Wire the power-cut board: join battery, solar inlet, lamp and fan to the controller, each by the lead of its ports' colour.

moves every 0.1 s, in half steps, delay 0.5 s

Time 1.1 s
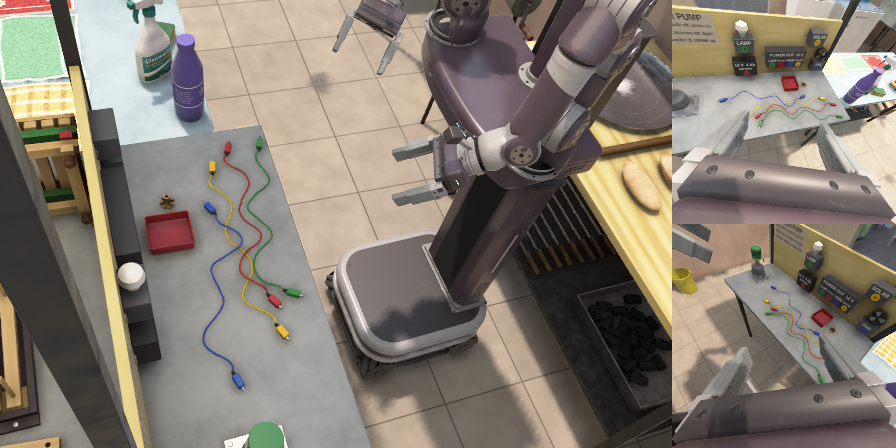C556 R546740513465559427406476526094e588641553 L561739438419559503504500600094e626641455

hold
B504501500
B516502499
B531504497
B544506496
B553508496
R492502494 B557508496
B555508496
B547507497
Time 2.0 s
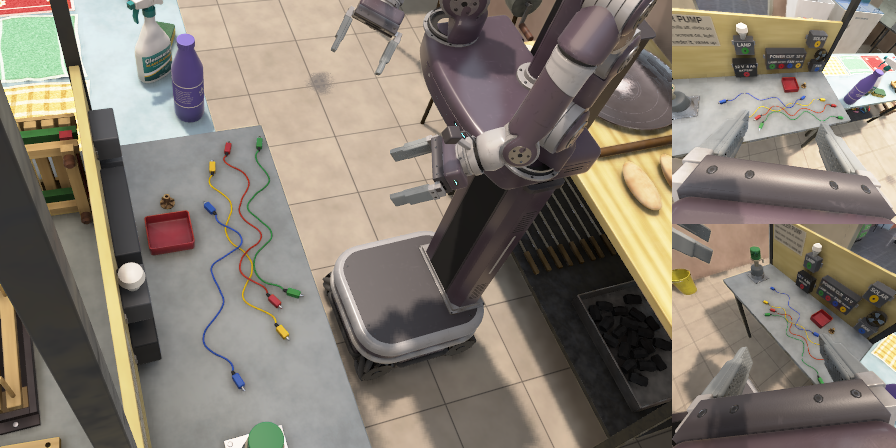C556 R543740512464558427407476526094e586641552 L559739437419558503504500600094e623641454

B538505497
B523503498
B508501499
hold
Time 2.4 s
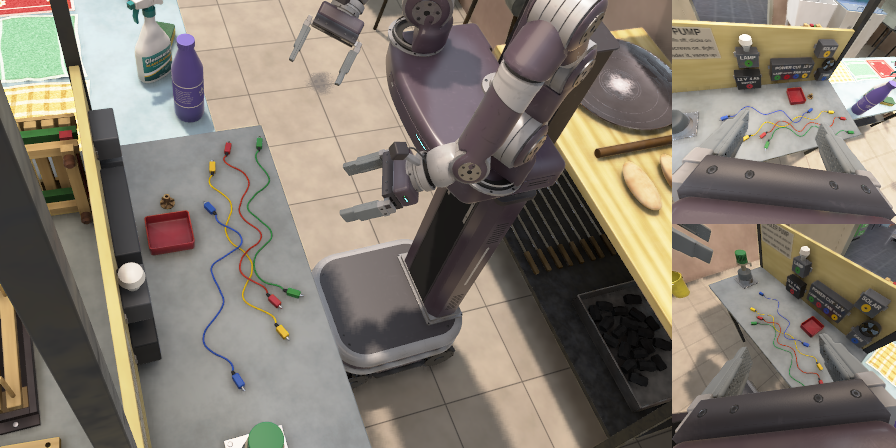C556 R520741501464559428407476527094e566641542 L535740425419559505505499600094e603641443

L509494504
hold
hold
hold
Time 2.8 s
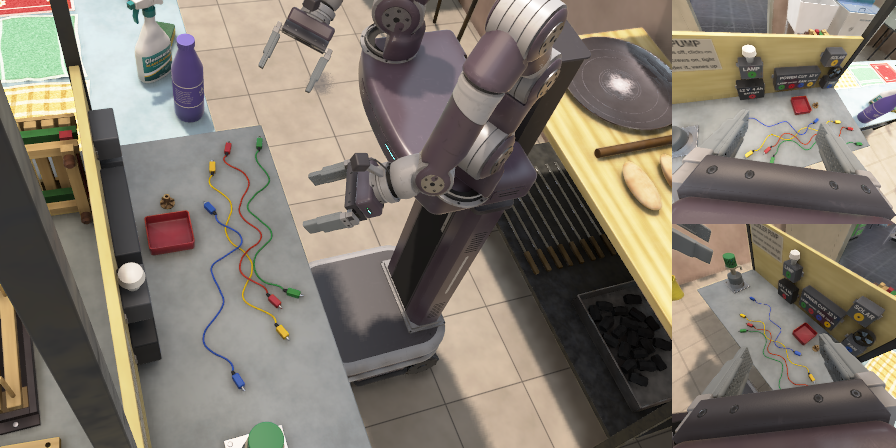C556 R508741495464559428407477528094e553641535 L521740419419559505506499600094e588641436

hold
hold
hold
R502500501 L502500501
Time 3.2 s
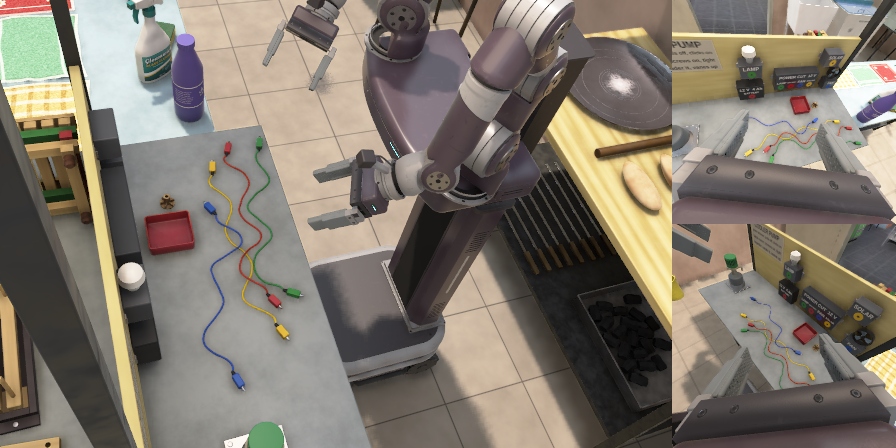C556 R510740496463559428407476528094e552641535 L524739420419558505506500600094e588641436

R500508500e500508500 L500508500e500508500
R500518500e500520500 L500518500e502520501
R500530500e503530499 L500530500e501530503
R500540500e498540499 L500538500e498540499
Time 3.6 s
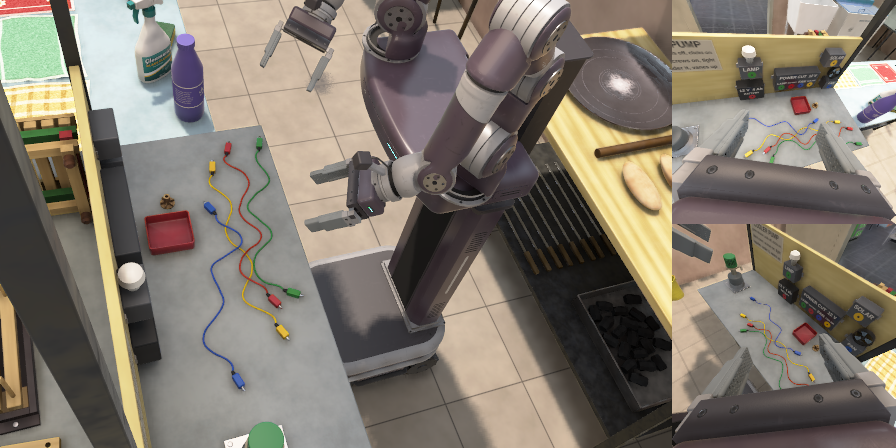C556 R509740496463559428407476528094e552641535 L523739420419559505506499600094e588641436

R500550500e491548500 L500548500e494546493
R500552500e488550502 L500554500e492550492
R500548500e497548501 L500550500e497548497
R500544500e500544500 L500544500e500544500
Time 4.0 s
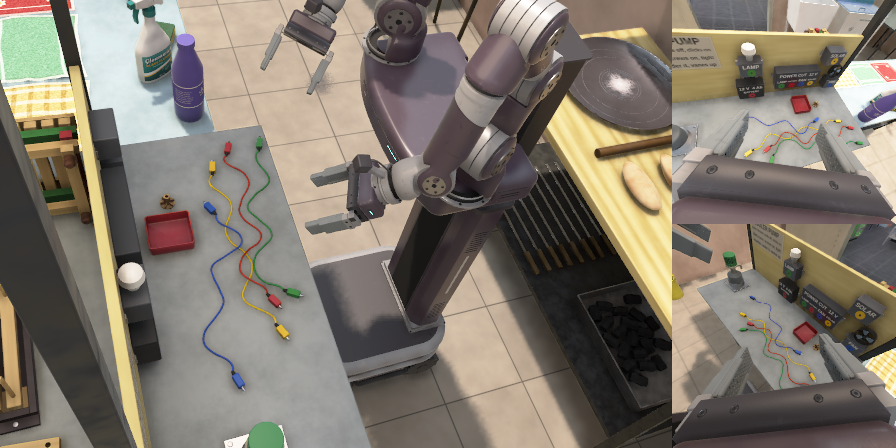C556 R509743496463559428407476528094e552643535 L523742420419559505506500600094e588643436

R502542501e500544500 L502542501e500544500
R502540501e503542499 L500540500e502542501
R500542500e503542499 L500542500e502542501
R500542500e503544499 L500542500e501544503
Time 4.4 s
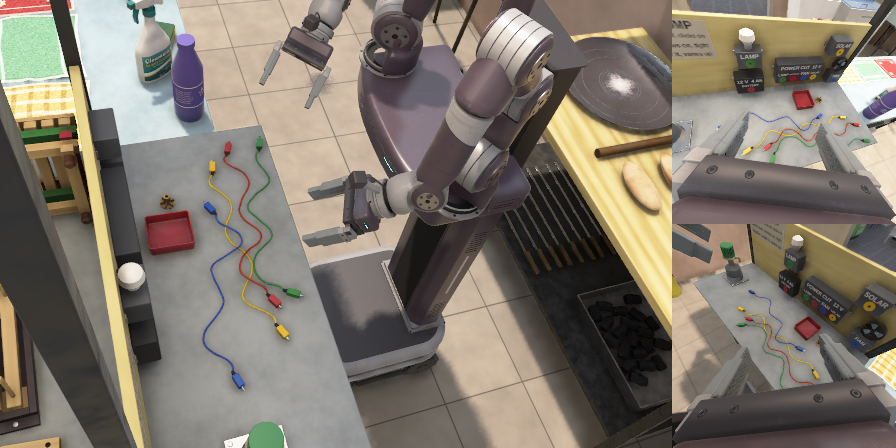C556 R509754496463559428407476528094e550653535 L523753420419559505506499600094e586653434

R500542500e500544500 L500542500e500544500
R500540500e500542500 L500542500e502542501
R500540500e502542501 L502542501e502542501
R500542500e500544500 L502542501e500542500
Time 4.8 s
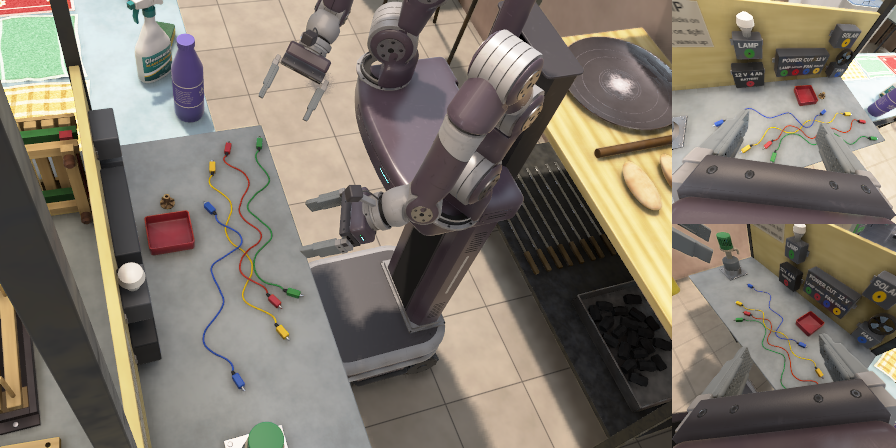C556 R509763496463559428407476528094e550662535 L523762420419559505506500600094e586663434

R500542500e500544500 L500540500e500542500
R500540500e503542499 L500538500e501540503
R502536501e507538499 L500536500e504540506
R502526501e514530497 L500526500e510532511
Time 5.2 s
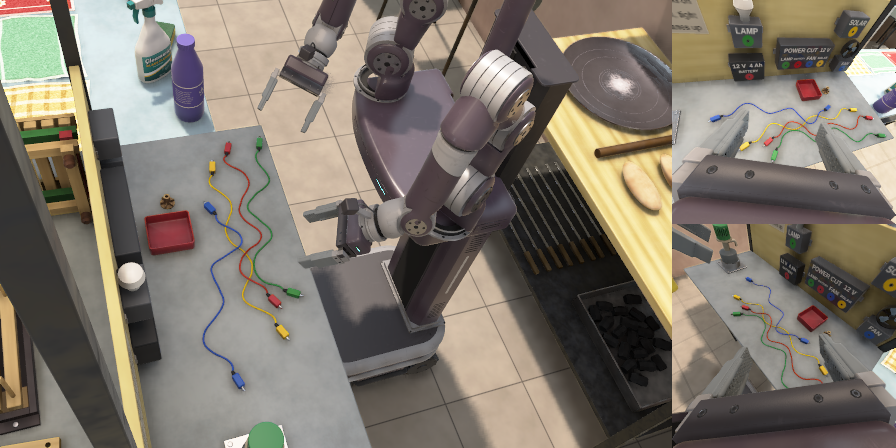C556 R509772496463559428407476528094e550672535 L523771420419559505506500600094e586672435

R500514500e512518498 L500514500e508518508
Le502506501
hold
R500500500 L500500500
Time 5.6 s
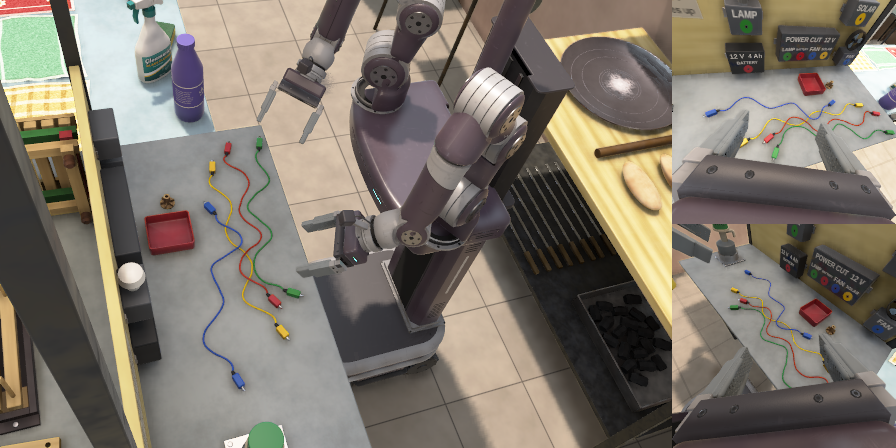C556 R509781496463559428407476528094e550681535 L523780420419559505506500600094e586682435

hold
hold
R492502503499502497500 L496502494501498498460
R477504508501508494500 L489506484505492493460
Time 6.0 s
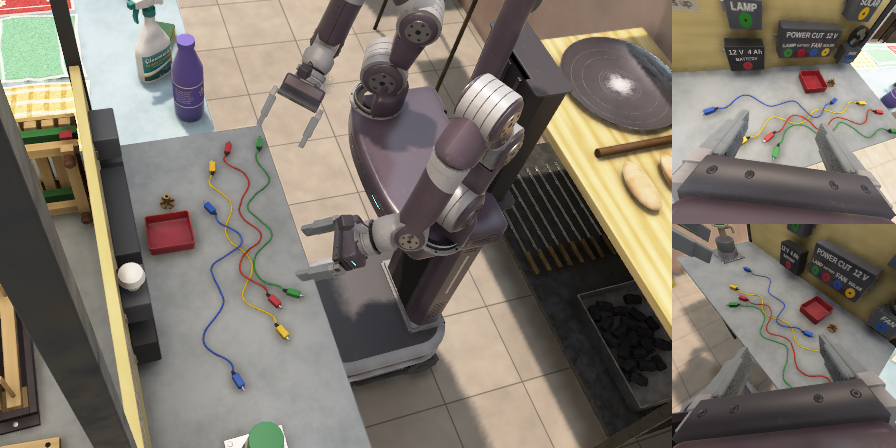C556 R509785496463559428407476528094e553686535 L523784420419559505506500600094e588686436

R446508514503520484500 L473512467513482486460
R421510522502532475500 L459520448518472479472
R407508528501542472500 L451524437519464476500
R403506532503550473500 L451524433518456473500
R413500534507556475500 L454520434516450474500
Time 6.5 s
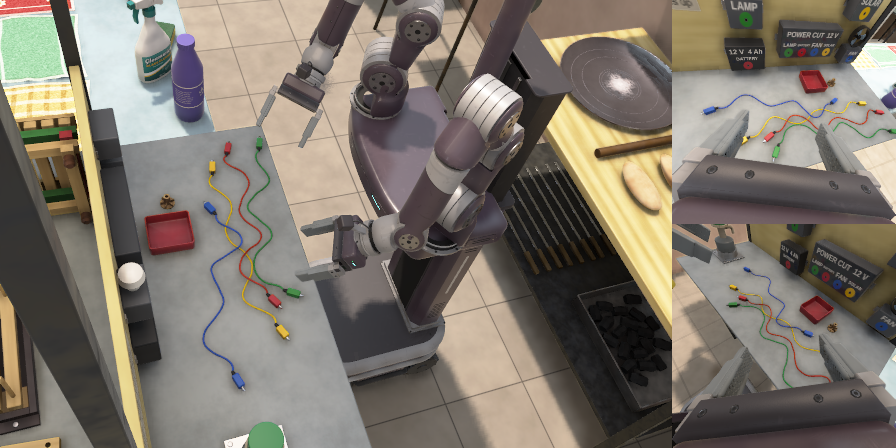C556 R509785496463559428407476528094e552686535 L523784420419559505506499600094e587686436

R427494534507558479500 L458518441511448474500
R437490534506558481500 L463518445508448477500
R446490535507558483500 L467520451505446478500
R453488534507560488500e500496491 L471522457502444481500e476550511
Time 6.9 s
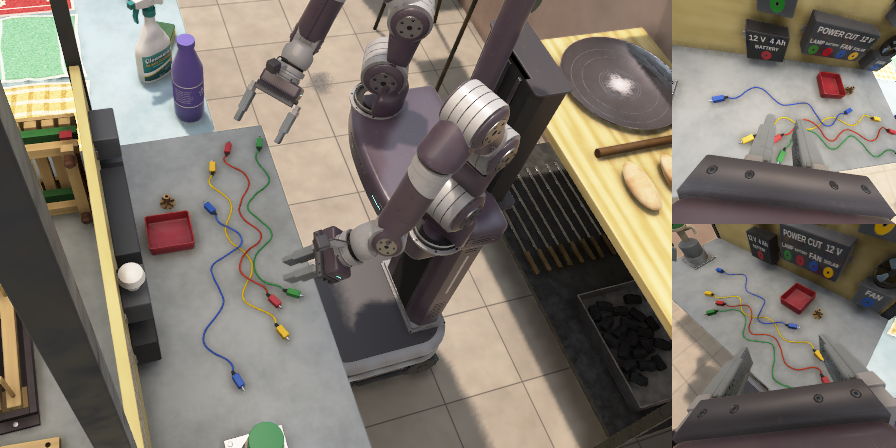C556 R493787501459566437412492548094e545686535 L515788409428570498486488598027e580686431

R460486533506560492500e502496490 L475520463500444485500e477560512
R468486534507562494500 L479520463495442487500
R475486533507562494500 L482524466491442490500
R484488532505560498500 L483526469488444493500
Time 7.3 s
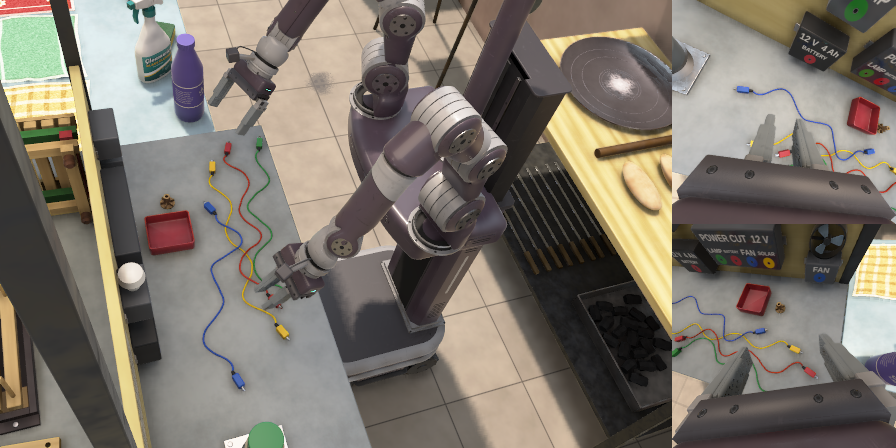C556 R478787507452575456434502575094e542684532 L506793398444581484453485587027e569688428

R484488532506560502500e503522488 L486530472486442492500
R487490531507562505500e480504481 L487532475483442493500
R487494529508560508500e470504478 L488532477483444495500
R494496530507562509500 L491536481483444495500
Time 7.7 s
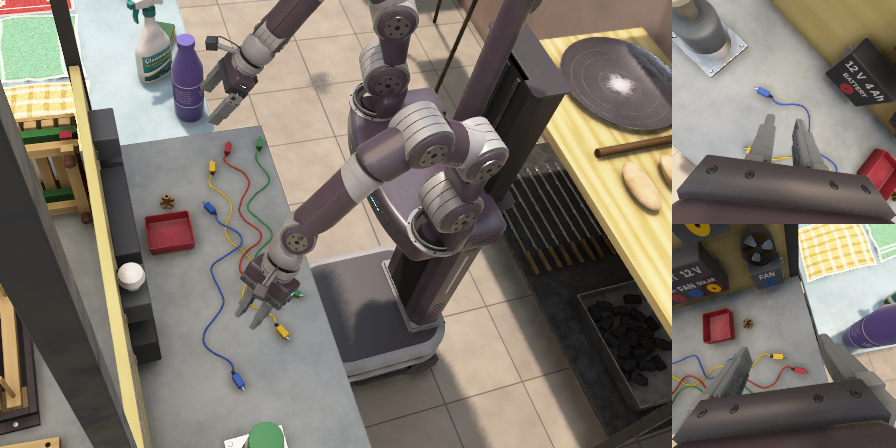C556 R467786515445582487479502598094e542684529 L499799388470588464417494555027e562699429

R498494530508560512500 L494534484482444497500
R503496529508560512500 L497536488481444498500
R505498528508558512500 L498536488483446499500
R506500527507554514500 L500536491483450499500
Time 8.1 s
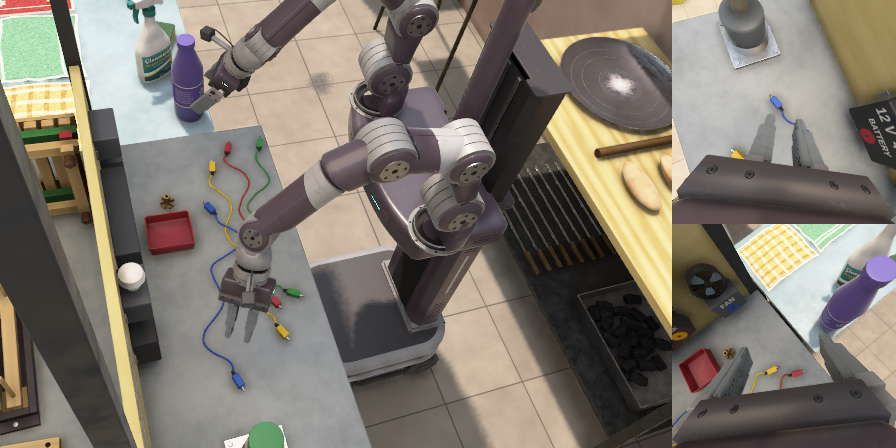C556 R464784521446583511518499598094e543688527 L496804382491586450402502521027e549711429

R508500523506546511500 L501532494485458500500
R506500516505532509500 L502520496489472500500
R505498509502516505500 L501508498496486500500
R505498504501506503500 L503502499497494501500
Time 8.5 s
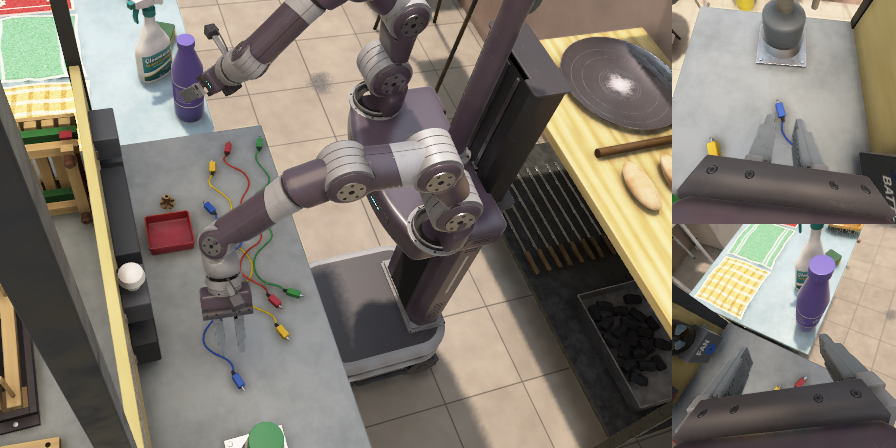C556 R462784527452578540560496580094e537692522 L493812378517579441403505478027e535727428

hold
hold
hold
L506508492
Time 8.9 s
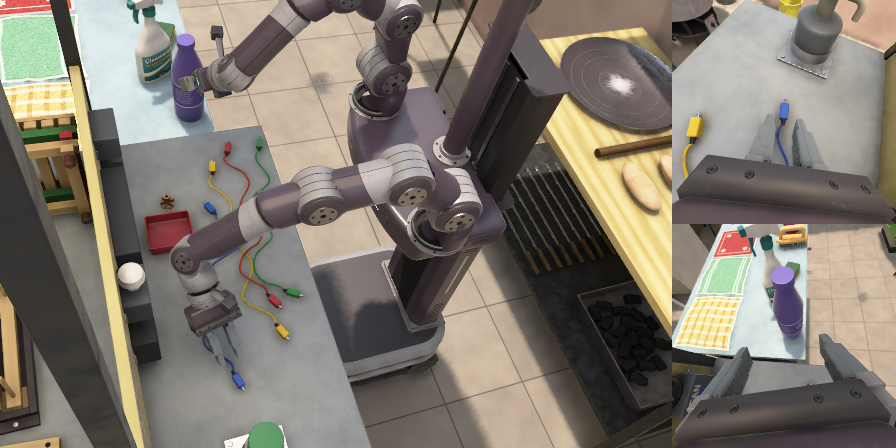C556 R463784533465572560586499552094e531696518 L493820376539572442416501445027e526741426

L512518481
L517524477500498500500
L518524477
L514520482
